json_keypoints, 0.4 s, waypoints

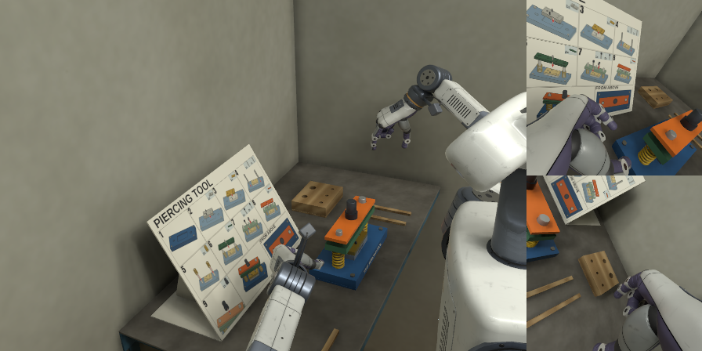R 235 -772 1016, 4 -23 -97, 98 22 -1, 48, tips 15 4 124, 15 90 126, 6 44 74, -10 40 66, -21 39 59. L 393 -317 930, -43 -75 -50, -87 50 0, 26, tips 15 -18 124, 15 -75 125, 6 -43 74, -10 -40 66, -21 -39 60. Base. Camera 218 643 1632, 24 -86 -45, -97 -24 -6
{"right": {"points": [230.1, -744.9, 1133.3, 202.1, -779.4, 1016.8, 268.0, -764.4, 1016.1], "thumb": [15.2, 4.0, 124.4], "index": [15.1, 89.7, 125.8], "middle": [6.3, 43.7, 74.4], "ring": [-9.8, 39.9, 66.1], "little": [-21.2, 38.9, 59.4]}, "left": {"points": [444.8, -226.9, 989.7, 373.0, -305.9, 930.1, 413.3, -328.8, 930.0], "thumb": [15.1, -17.9, 124.1], "index": [15.1, -75.2, 125.2], "middle": [6.4, -43.3, 73.9], "ring": [-10.0, -40.1, 66.0], "little": [-20.9, -39.3, 59.5]}, "base": [0.0, 0.0, 0.000]}

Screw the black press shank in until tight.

{"right": {"points": [217.7, -743.6, 1136.4, 196.6, -796.1, 1025.3, 261.8, -778.0, 1024.9], "thumb": [15.1, 4.2, 124.4], "index": [15.0, 89.5, 125.8], "middle": [6.3, 43.7, 74.5], "ring": [-9.8, 39.9, 66.2], "little": [-20.9, 39.0, 58.6]}, "left": {"points": [444.8, -226.9, 989.4, 373.0, -305.8, 929.8, 413.3, -328.7, 929.7], "thumb": [15.2, -17.5, 124.1], "index": [15.1, -75.7, 125.5], "middle": [6.4, -43.3, 74.0], "ring": [-10.1, -40.2, 65.2], "little": [-20.6, -39.4, 59.6]}, "base": [0.1, 0.0, 0.000]}
